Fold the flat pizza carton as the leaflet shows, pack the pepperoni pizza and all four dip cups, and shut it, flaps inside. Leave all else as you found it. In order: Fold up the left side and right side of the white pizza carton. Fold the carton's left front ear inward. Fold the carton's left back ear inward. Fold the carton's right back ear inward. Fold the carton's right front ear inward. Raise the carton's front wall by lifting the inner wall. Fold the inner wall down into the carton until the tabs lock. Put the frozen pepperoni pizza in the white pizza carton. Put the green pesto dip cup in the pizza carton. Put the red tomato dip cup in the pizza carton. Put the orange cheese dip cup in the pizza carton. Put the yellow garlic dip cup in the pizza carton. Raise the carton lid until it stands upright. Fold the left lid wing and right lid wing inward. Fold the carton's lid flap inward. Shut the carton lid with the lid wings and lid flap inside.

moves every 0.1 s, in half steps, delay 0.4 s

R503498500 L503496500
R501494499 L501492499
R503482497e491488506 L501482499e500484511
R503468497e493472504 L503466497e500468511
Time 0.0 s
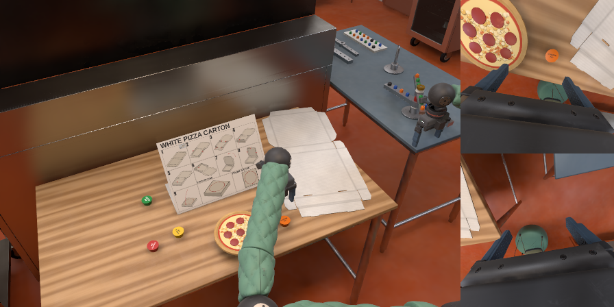C541 R682761552500600500590500543110e805725530 L526767479500600500590500543110e505730355

R504454499e493460504 L504452499e500456514
R504444499e490456504 L504442499e500454514
R503444500e490458504 L503444500e500454514
R501454499e489462505 L501452499e500458514
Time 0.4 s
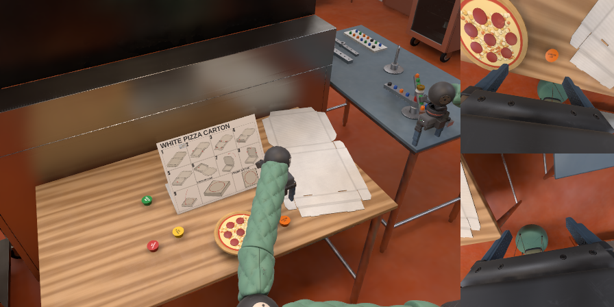C541 R682759552500600500590500543110e805724530 L526765479500600500590500543110e505729355

R501458499e491462506 L501456499e500458514
R503454500e491460506 L501454499e500456514
R503452500e491458506 L504450499e500454514
R504450499e491458506 L504448499e500452514
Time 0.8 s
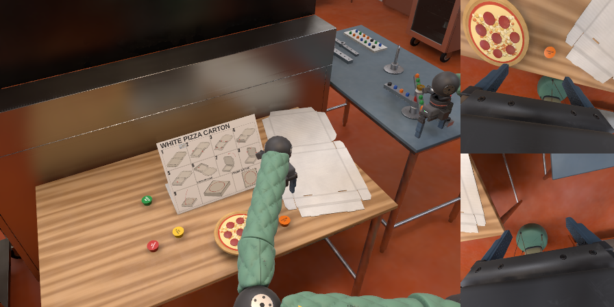C541 R682748552500600500590500543110e805714529 L526755479500600500590500543110e505719355

R503450497e491456506 L504448499e500452514
R503454497e491458506 L501454499e501454513
R501462499e491462506 L501462499e500458511
R503476500e491474506 L501474499e498468513
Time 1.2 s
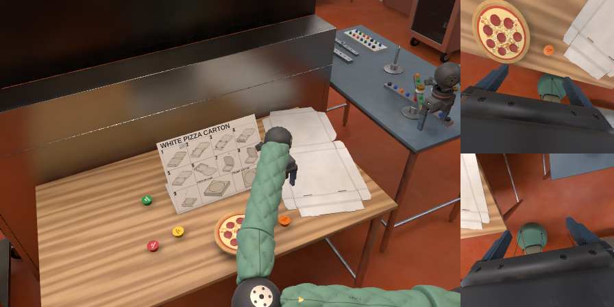C541 R682738552500600500590500543110e805703530 L526744479500600500590500543110e505708355

hold
L504496499
hold
hold
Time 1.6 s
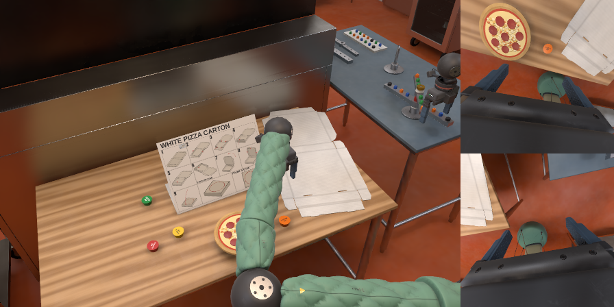C541 R682730552500600500590500543110e805694530 L526736479500600500590500543110e505699355

hold
B500501499
B501507497
B504516493
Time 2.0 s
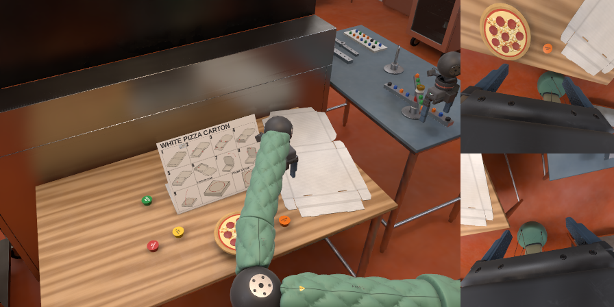C541 R682730552500600500590500543110e805694530 L526737479500600500590500543110e505699355

B506525489
B508534485
B510543481
B512549478
B513554477
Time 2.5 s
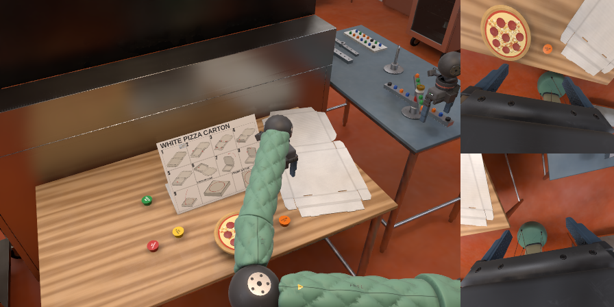C541 R682730552500600500591500542110e804694528 L525736480500600500591500542110e502699356

B513557475
B514560474
B514560474
B514557475
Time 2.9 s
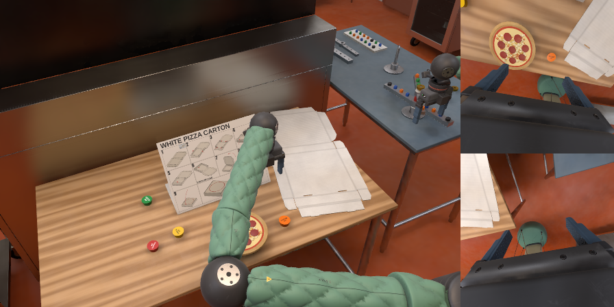C541 R673730549500600500593500537110e792694516 L512737486500600500593500536110e479699366

B513554476
B512550478
B511544480
B509537483
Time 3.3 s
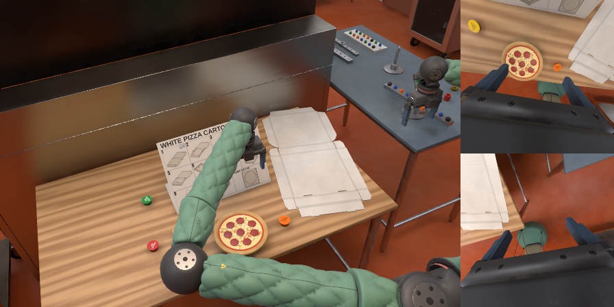C541 R663730546500600500595500531110e782694507 L498736494500600500595500530110e460699374

B506527488
B504519492
hold
hold
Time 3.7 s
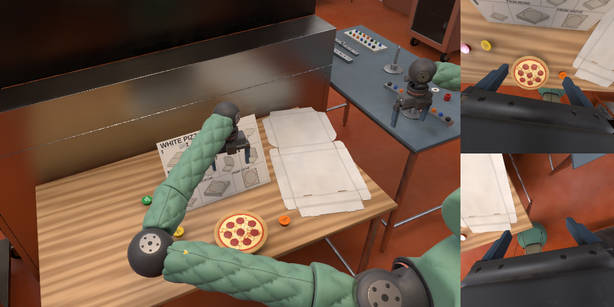C541 R652730543500600500597500524110e768694495 L485737504500600500597500523110e437699388

hold
R474530507500476500465 L536520521500522500465 B500500500
R442560515500454500500 L565548543500546500500
R426580521500442500500 L584564557500558500500e525500593
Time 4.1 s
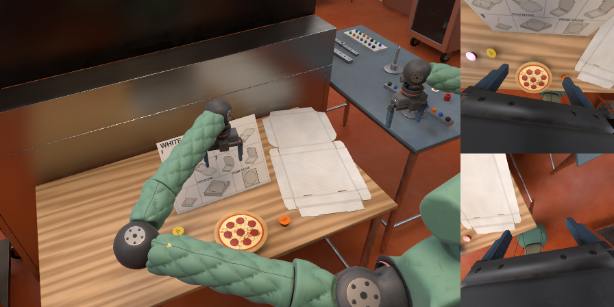C541 R649730543500600500598500522110e765694493 L481736506500600500598500522110e433699391

R430580524500442500500 L584562557500558500500e528500592
R434576517502442501500 L588554552500558500500e532504595
R436574513502442501500 L591552550500558500500e535508597
R437572516502442501500 L589552551503556499500e539512597
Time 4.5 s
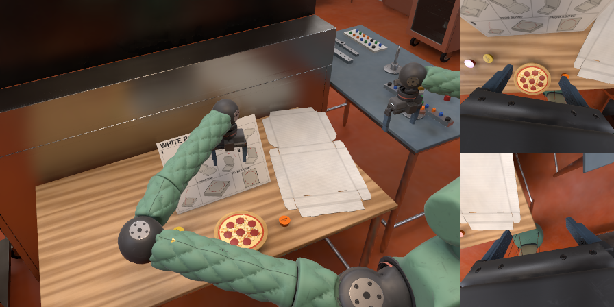C541 R644736544500600500593500537106e760697497 L488740510500600500600500506084e434699397

R431576517500440500500 L589558553503558499500e544518600
R432574520500442500500 L585558553500556500500e547520597
R432576520502442501500 L587558554500558500500e551522598
R435574520501444503500 L585554553500556500500e555522595
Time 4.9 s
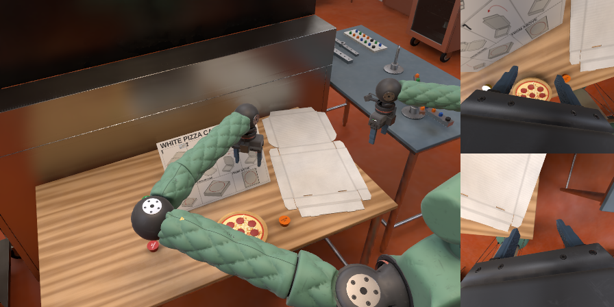C541 R628755549500600500566500575075e746705508 L508755523500600499592500460075e441700418

R434574517502442501500 L589554553501558498500e559528596
R441572514502444501500 L588556552503556499500e563532594
R449572512502448501500 L584556550503556499500e563534586
R466582509500466500500e450546518 L581556548502556501500
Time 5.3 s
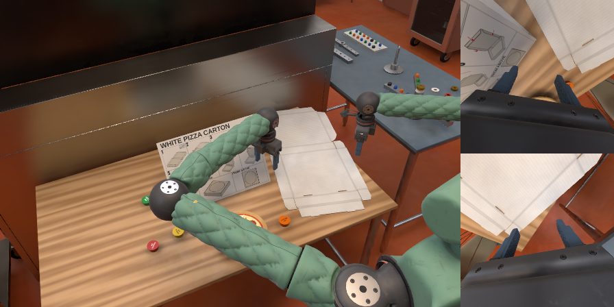C541 R614771554500600500529500596075e732713515 L525768535500600499568500427075e451703436

R480588506e464548512 L574560544500554500500e541524551
R493578500e474546507 L555574533500538500500e552548560
R498554499e486538503 L535584520500518500500e538560544
R501524498e489524502 L517576506
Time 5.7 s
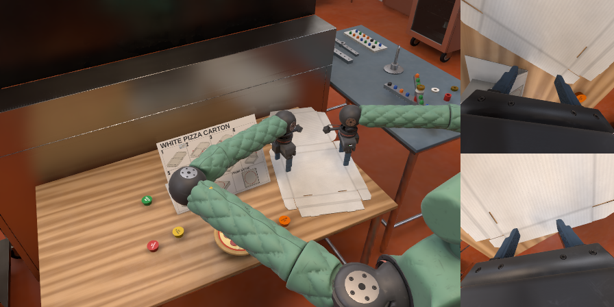C541 R603785557500600500495500600075e723718519 L540779545500600500538500408075e459707449

Re492514502 L504558501
L498534499
hold
hold
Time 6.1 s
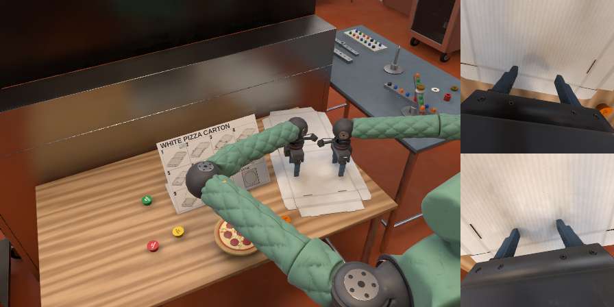C541 R600801558500600500489500599075e719726520 L553796553500600499511499401075e469716461

R502506494 L499508497
R502506489 L500506493
R503506481500500500500 L502506482
R506506468 L504506469
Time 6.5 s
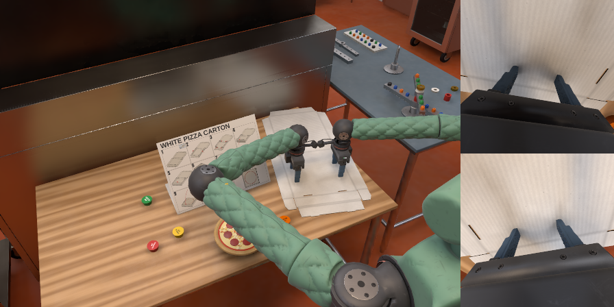C541 R600801558500600500489500599075e719726520 L553801553500600500511500401074e470718461

R506506461 L505506463
R507506464 L505506463
R504506476 L504506476
hold
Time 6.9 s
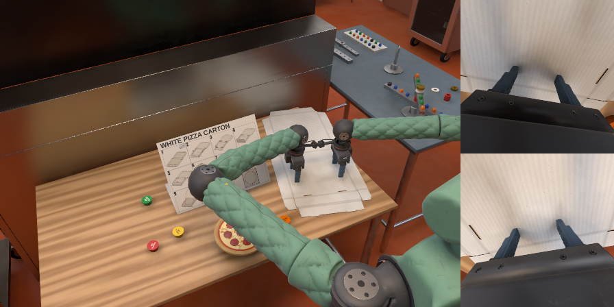C541 R600801557500600500489500599074e720726520 L553801552500600500511500401075e469718461

hold
R514484490 L492484487
R529464481e523482494 L479466474
R561462466 L452462452e461484458
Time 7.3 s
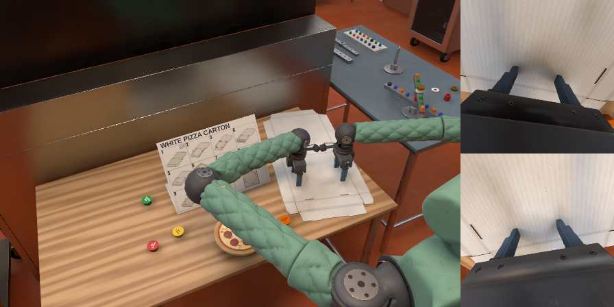C541 R601801551500600500489500599074e722726519 L554801546500600500511500401074e467718458

R588476450e583494468 L430474431e444486435
R606486443e600504456 L414482420e437490421
R605500444 L416500419
R577512462 L438514445
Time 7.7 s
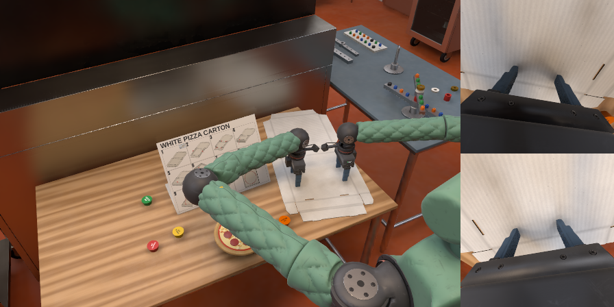C541 R604798549500600500489500599075e728722517 L551798543500600500511500401075e462716453

R549532477 L460532467
R521538490 L484536487499500502500
R507530497 L496528495
R501514498 L502514497
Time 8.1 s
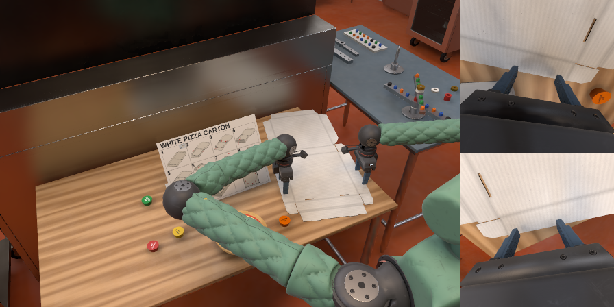C541 R623795539500600501489499599075e744722510 L536795529500600500511500401075e451714439

hold
hold
R498502496500494500500 L507502497500504500500
R496500495500490500500 L512498500500508500500
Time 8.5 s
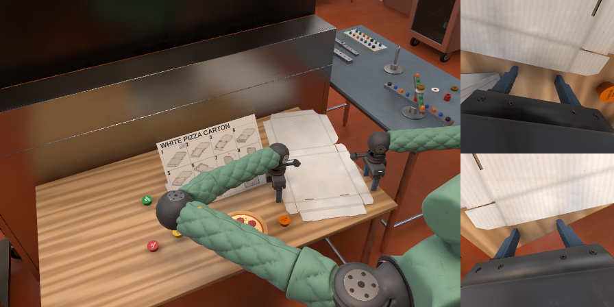C541 R629802537500600500489500599075e750726507 L531802525500600500511500401074e448718434

R492498495500492500500 L516498501500508500500
R486498496502496501500 L519496500502506501500
R488494497506498502500 L514494500507504500500
R493490500512498503500e496494502 L509490501513502499500e502494501
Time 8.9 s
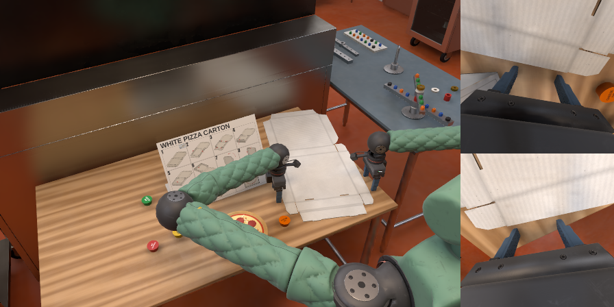C541 R629802536500600500488500599075e750726507 L531802525500600500510500401075e448718434

R492488502518498505500 L509488504519502500500e498496496
R492486502521498504500 L509486504521500501500
R490490501517504504500 L511488502514496500500
R488492500508512503500 L512492503508490498500
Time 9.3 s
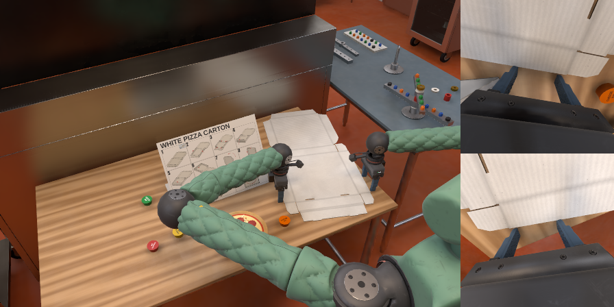C541 R628802536500600501485499599075e749726507 L533802526499600502507502400075e449718435

R492496497502514504500 L509496501504488498500
R494494498504510505500 L508496498504490498500
R492490495513500506500 L512490496513498499500
R488488492521490504500 L518488495520510499500
